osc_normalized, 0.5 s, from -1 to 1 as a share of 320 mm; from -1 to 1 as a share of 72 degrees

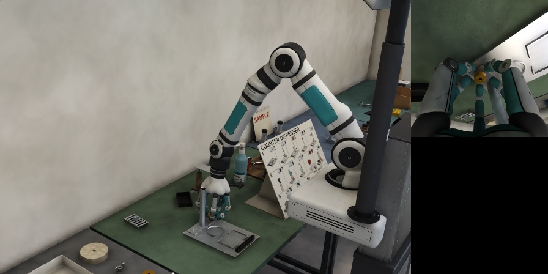R 491 157 35, 0 19 -98, -1 98 19, 41, tips 0 -27 146, 26 -8 146, 17 23 146, -17 23 146, -26 -9 146. Base. Camera -383 1390 943, 55 -75 -37, -80 -60 3

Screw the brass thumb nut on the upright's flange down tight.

[-0.001, -0.001, 0.009, 0.101, 0.023, 0.000, 0.50, 0.000, 0.000, 0.000, 0.000, 0.000, 0.000, -0.002, -0.003, 0.000, 0.000, -0.003, 0.001, 0.000, 0.000, 0.000, 0.000, 0.000, 0.000]
